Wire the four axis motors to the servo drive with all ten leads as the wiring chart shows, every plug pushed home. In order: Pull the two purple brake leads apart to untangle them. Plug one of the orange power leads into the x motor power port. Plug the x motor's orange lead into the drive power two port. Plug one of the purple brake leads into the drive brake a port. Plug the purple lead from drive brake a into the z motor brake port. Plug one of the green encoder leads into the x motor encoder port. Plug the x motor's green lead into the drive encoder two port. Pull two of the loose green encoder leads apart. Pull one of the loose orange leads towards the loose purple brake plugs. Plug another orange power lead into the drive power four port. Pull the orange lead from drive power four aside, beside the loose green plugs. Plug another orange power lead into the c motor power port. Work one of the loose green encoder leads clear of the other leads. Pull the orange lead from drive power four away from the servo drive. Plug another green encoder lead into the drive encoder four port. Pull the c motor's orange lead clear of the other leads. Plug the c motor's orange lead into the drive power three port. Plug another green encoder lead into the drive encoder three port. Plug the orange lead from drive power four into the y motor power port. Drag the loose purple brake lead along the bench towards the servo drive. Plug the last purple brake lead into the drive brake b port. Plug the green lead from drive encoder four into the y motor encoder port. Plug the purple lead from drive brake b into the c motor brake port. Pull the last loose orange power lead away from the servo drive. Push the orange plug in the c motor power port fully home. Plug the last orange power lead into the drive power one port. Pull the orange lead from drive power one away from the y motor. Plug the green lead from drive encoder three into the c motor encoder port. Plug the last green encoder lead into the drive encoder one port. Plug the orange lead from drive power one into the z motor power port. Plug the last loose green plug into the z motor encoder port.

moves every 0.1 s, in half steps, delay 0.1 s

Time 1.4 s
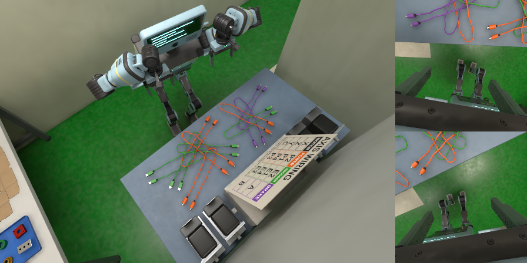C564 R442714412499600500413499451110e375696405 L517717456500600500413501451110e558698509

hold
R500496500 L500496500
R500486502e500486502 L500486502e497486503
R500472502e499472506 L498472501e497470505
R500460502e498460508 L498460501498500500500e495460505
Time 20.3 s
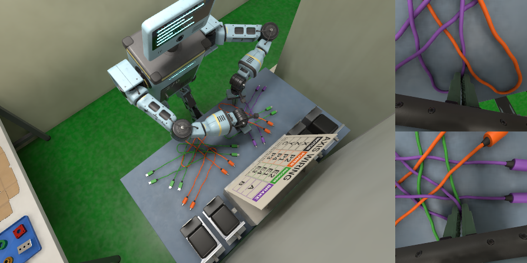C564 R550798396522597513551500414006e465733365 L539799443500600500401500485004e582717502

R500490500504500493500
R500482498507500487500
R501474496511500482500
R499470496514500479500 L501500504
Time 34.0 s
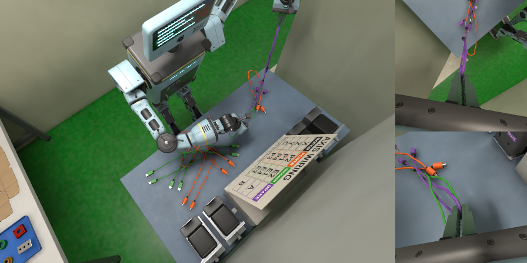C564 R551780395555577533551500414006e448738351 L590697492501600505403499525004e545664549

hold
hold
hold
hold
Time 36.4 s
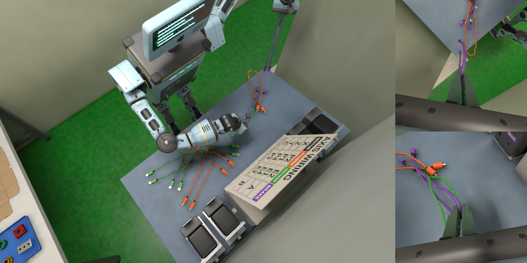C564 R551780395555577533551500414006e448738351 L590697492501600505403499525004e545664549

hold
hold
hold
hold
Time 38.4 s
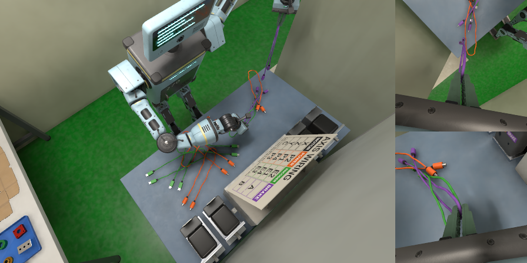C564 R551780395555577533551500414006e448738351 L590697492501600505403499525004e545664549

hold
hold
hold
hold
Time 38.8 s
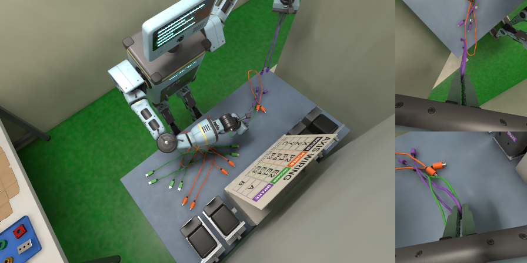C564 R551780395555577533551500414006e448738351 L590697492501600505403499525004e545664549

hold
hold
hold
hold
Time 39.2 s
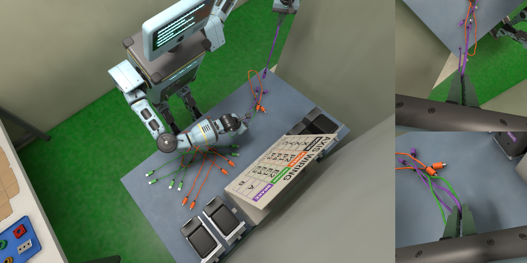C564 R551780395555577533551500414006e448738351 L590697492501600505403499525004e545664549

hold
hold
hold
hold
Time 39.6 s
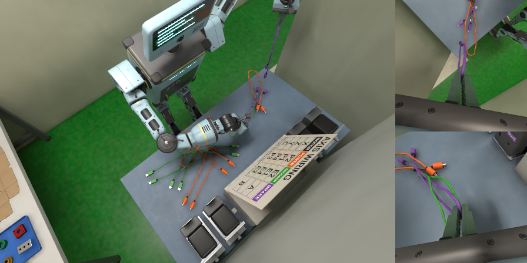C564 R551780395555577533551500414006e448738351 L590697492501600505403499525004e545664549

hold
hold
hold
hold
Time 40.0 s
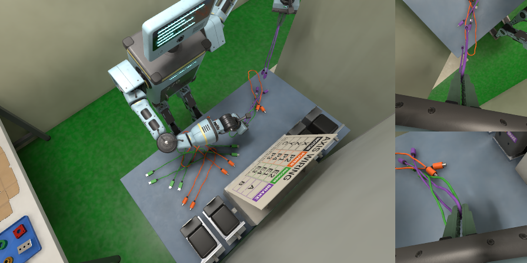C564 R551780395555577533551500414006e448738351 L590697492501600505403499525004e545664549

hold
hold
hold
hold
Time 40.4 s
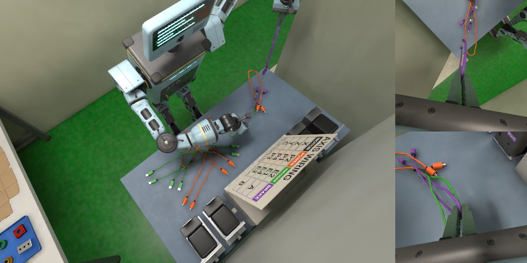C564 R551780395555577533551500414006e448738351 L590697492501600505403499525004e545664549

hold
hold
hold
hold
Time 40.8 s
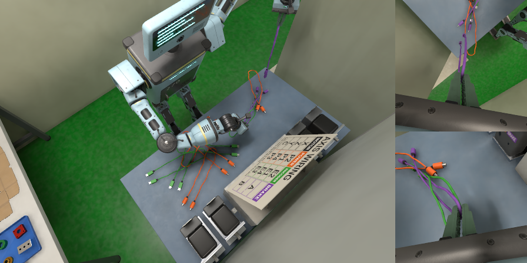C564 R551780395555577533551500414006e448738351 L590697492501600505403499525004e545664549

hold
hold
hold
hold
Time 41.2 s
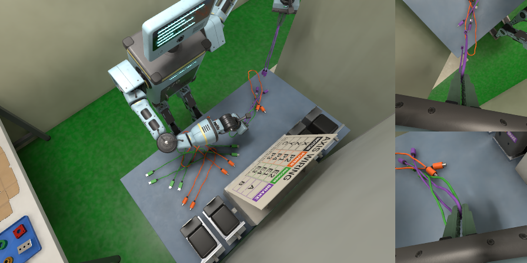C564 R551780395555577533551500414006e448738351 L590697492501600505403499525004e545664549

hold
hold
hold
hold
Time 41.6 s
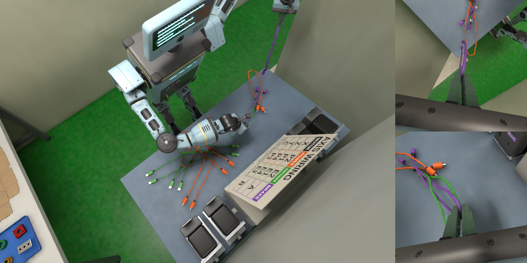C564 R551780395555577533551500414006e448738351 L590697492501600505403499525004e545664549

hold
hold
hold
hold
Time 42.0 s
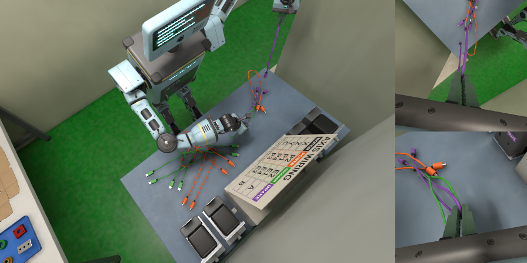C564 R551780395555577533551500414006e448738351 L590697492501600505403499525004e545664549

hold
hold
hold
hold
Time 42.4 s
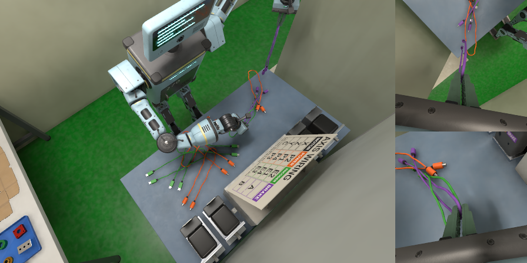C564 R551780395555577533551500414006e448738351 L590697492501600505403499525004e545664549

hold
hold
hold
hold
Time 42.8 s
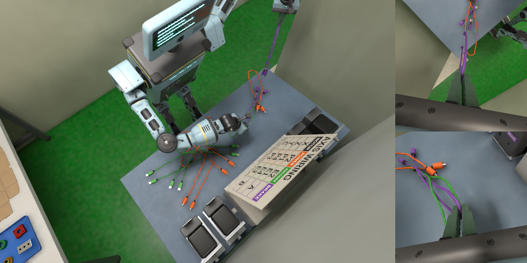C564 R551780395555577533551500414006e448738351 L590697492501600505403499525004e545664549

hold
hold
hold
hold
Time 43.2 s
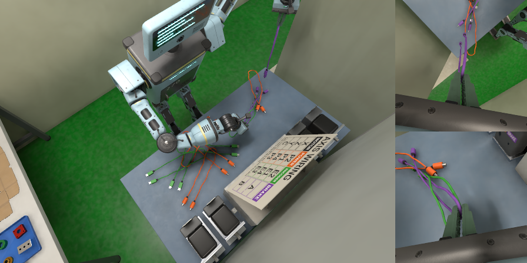C564 R551780395555577533551500414006e448738351 L590697492501600505403499525004e545664549

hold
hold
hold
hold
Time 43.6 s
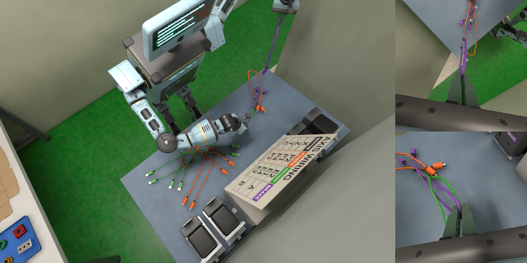C564 R551780395555577533551500414006e448738351 L590697492501600505403499525004e545664549

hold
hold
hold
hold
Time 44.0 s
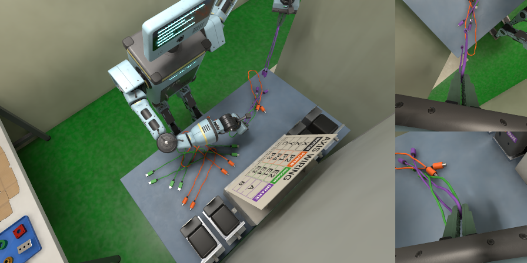C564 R551780395555577533551500414006e448738351 L590697492501600505403499525004e545664549

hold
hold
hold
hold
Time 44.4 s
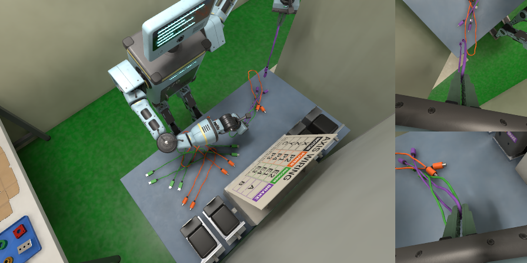C564 R551780395555577533551500414006e448738351 L590697492501600505403499525004e545664549

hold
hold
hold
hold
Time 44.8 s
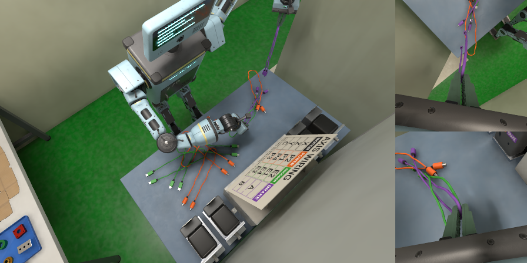C564 R551780395555577533551500414006e448738351 L590697492501600505403499525004e545664549

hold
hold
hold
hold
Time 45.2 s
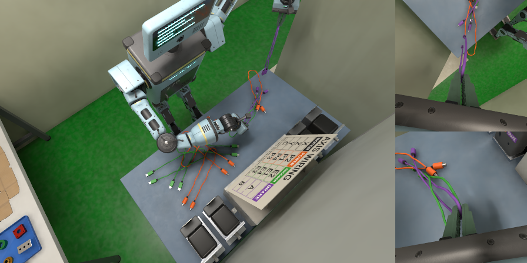C564 R551780395555577533551500414006e448738351 L590697492501600505403499525004e545664549

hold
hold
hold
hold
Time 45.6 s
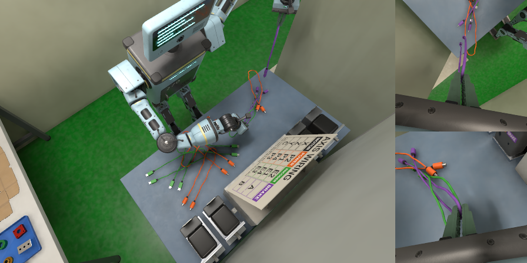C564 R551780395555577533551500414006e448738351 L590697492501600505403499525004e545664549

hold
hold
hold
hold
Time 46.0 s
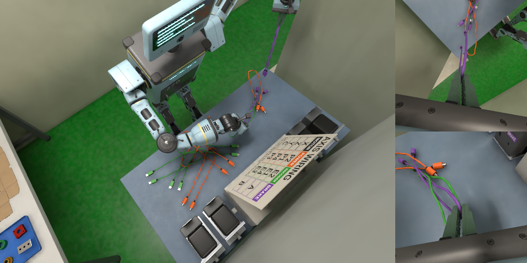C564 R551780395555577533551500414006e448738351 L590697492501600505403499525004e545664549

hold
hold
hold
R499490498
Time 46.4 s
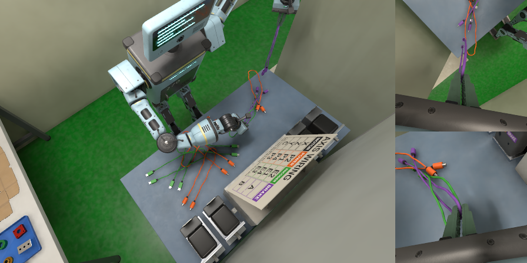C564 R551780395555577533551500414006e448738351 L590697492501600505403499525004e545664549

R499478498
R497462495
R493450494
R491442494
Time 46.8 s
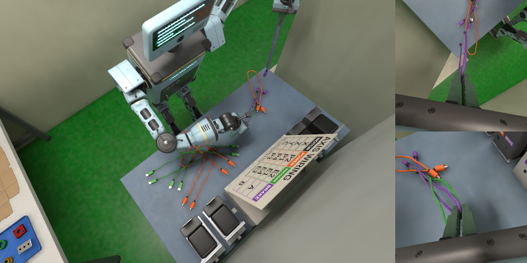C564 R551775394555577533551500414006e448736350 L590697492501600505403499525004e545664549

R493438494
R493436494
R494438492e497462489
R492438492
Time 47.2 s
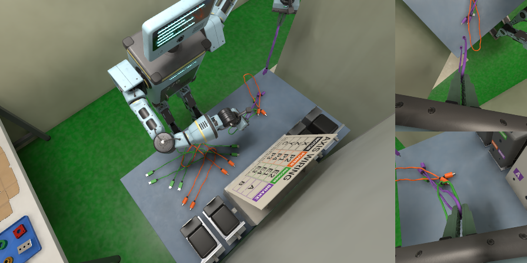C564 R549761392555577533551500414006e447727346 L590697492501600505403499525004e545664549

R493436494
R493438496
R495436497
R495436497
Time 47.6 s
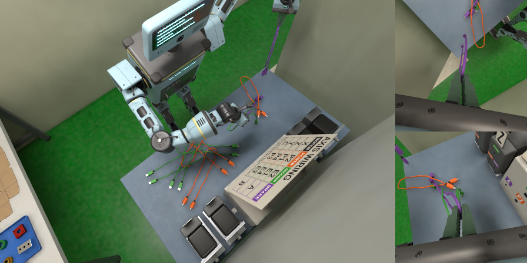C564 R547749391555577533551500414006e447722345 L590697492501600505403499525004e545664549

R495436497
R494438499
R494436499e500460498
R494436499e500458498
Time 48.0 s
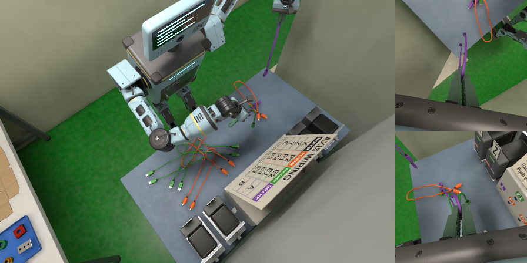C564 R546733391555577533551500414006e447712345 L590697492501600505403499525004e545664549

R495436497
R494438499
R494436499
R494440499
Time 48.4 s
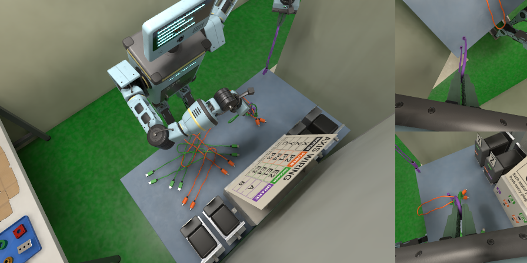C564 R545721390555577533551500414006e448706345 L590697492501600505403499525004e545664549

R496444499
R496456499
R496472499
R498486500500500498500
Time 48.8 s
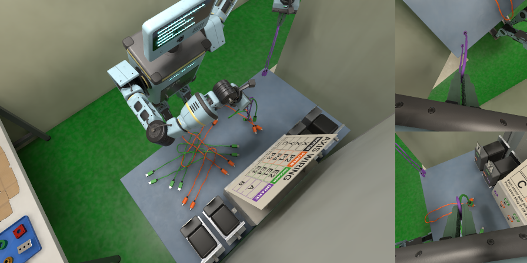C564 R544709390555577532551500414006e449700346 L590697492501600505403499525004e545664549

hold
hold
hold
hold
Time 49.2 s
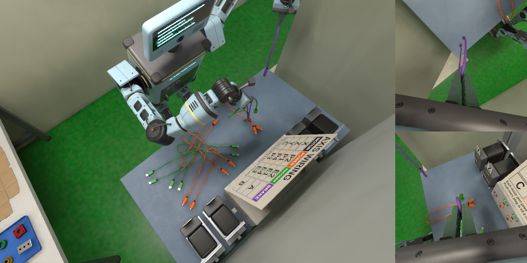C564 R544708390555577532551500414006e449699346 L590697492501600505403499525004e545664549

R500500500
hold
hold
hold
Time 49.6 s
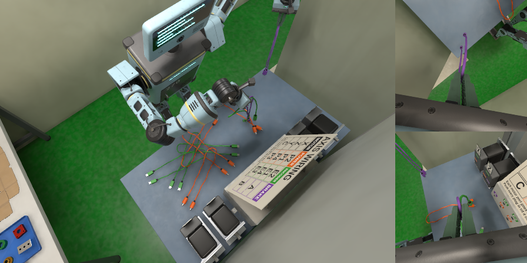C564 R544708390555577532551500414006e449699346 L590697492501600505403499525004e545664549

hold
hold
hold
hold
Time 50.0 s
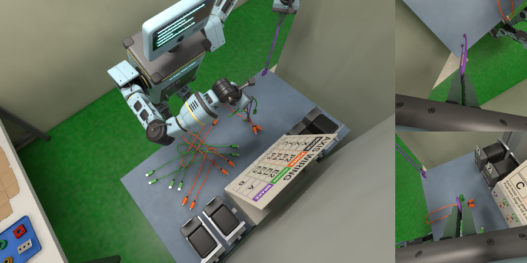C564 R544708390555577532551500414006e449699346 L590697492501600505403499525004e545664549

hold
hold
hold
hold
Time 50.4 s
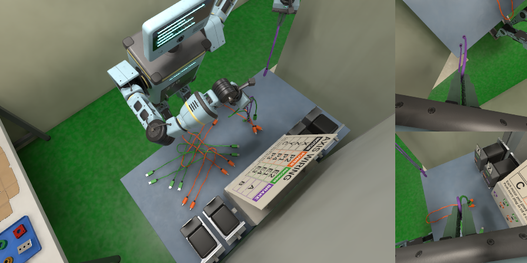C564 R544708390555577532551500414006e449699346 L590697492501600505403499525004e545664549

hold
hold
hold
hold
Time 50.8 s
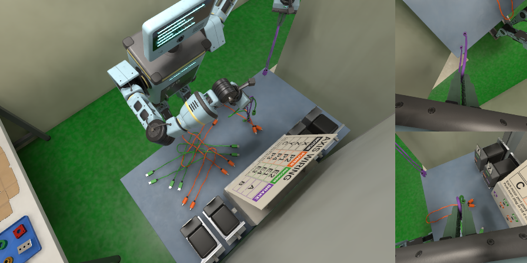C564 R544708390555577532551500414006e449699346 L590697492501600505403499525004e545664549

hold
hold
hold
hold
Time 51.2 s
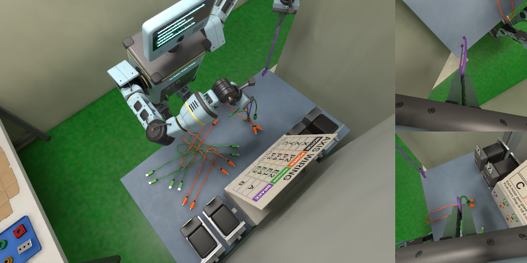C564 R544708390555577532551500414006e449699346 L590697492501600505403499525004e545664549

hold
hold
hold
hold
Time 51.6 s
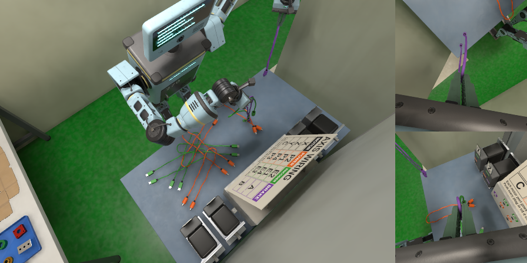C564 R544708390555577532551500414006e449699346 L590697492501600505403499525004e545664549

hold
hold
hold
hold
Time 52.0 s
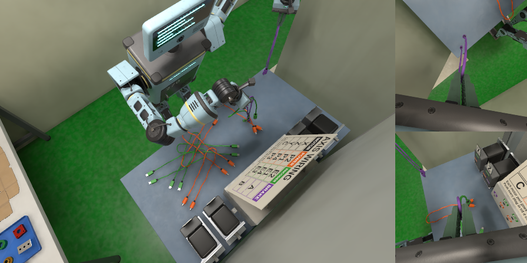C564 R544708390555577532551500414006e449699346 L590697492501600505403499525004e545664549

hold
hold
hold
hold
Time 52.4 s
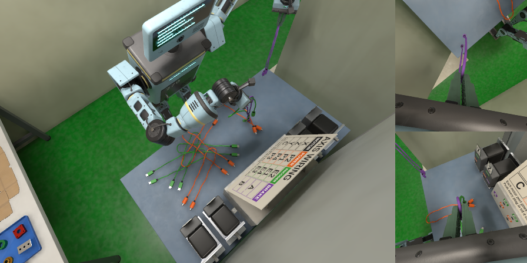C564 R544708390555577532551500414006e449699346 L590697492501600505403499525004e545664549

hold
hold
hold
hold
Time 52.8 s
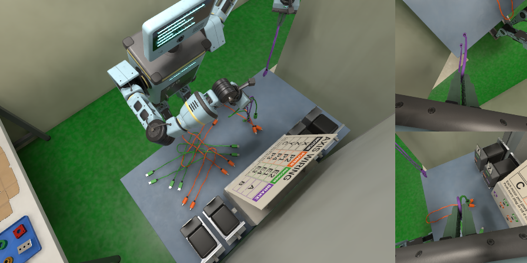C564 R544708390555577532551500414006e449699346 L590697492501600505403499525004e545664549

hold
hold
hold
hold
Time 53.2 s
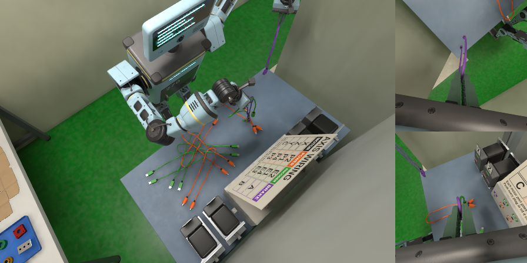C564 R544708390555577532551500414006e449699346 L590697492501600505403499525004e545664549

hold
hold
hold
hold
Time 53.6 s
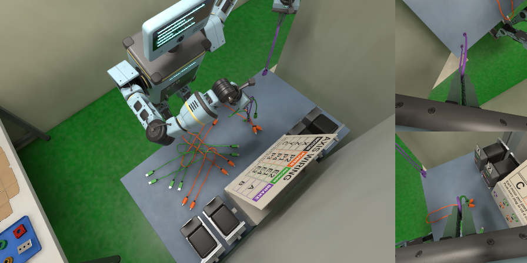C564 R544708390555577532551500414006e449699346 L590697492501600505403499525004e545664549

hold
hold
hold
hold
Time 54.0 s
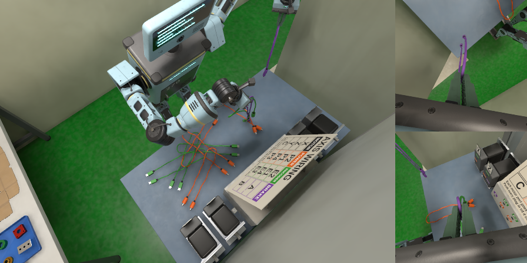C564 R544708390555577532551500414006e449699346 L590697492501600505403499525004e545664549

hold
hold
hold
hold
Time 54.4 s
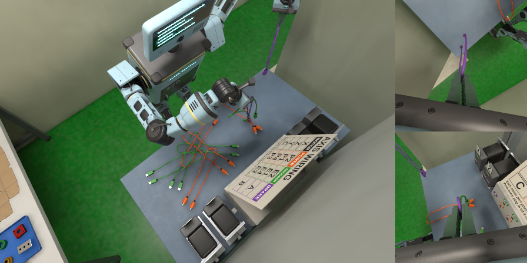C564 R544708390555577532551500414006e449699346 L590697492501600505403499525004e545664549

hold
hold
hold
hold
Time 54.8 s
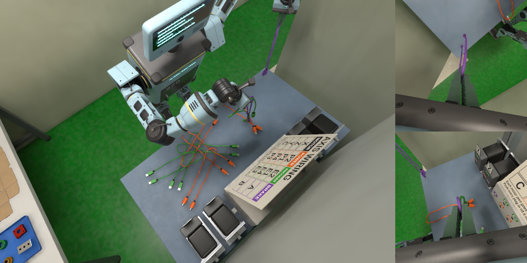C564 R544708390555577532551500414006e449699346 L590697492501600505403499525004e545664549

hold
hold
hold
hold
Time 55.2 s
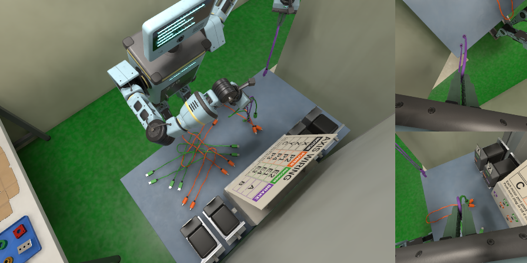C564 R544708390555577532551500414006e449699346 L590697492501600505403499525004e545664549

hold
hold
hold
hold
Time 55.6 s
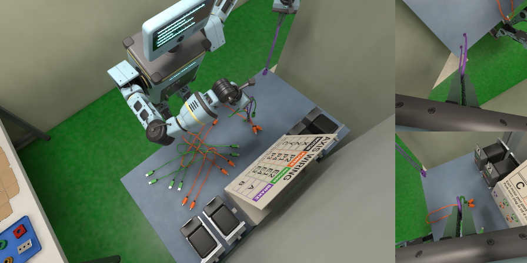C564 R544708390555577532551500414006e449699346 L590697492501600505403499525004e545664549

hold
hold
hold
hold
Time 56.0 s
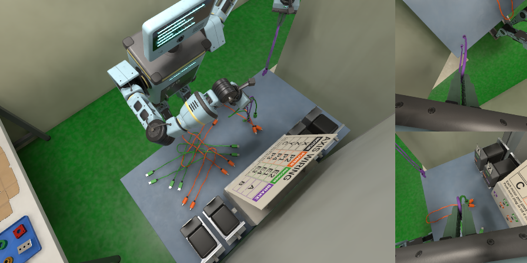C564 R544708390555577532551500414006e449699346 L590697492501600505403499525004e545664549

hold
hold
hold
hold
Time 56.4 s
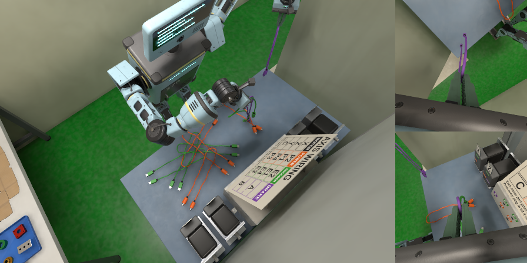C564 R544708390555577532551500414006e449699346 L590697492501600505403499525004e545664549

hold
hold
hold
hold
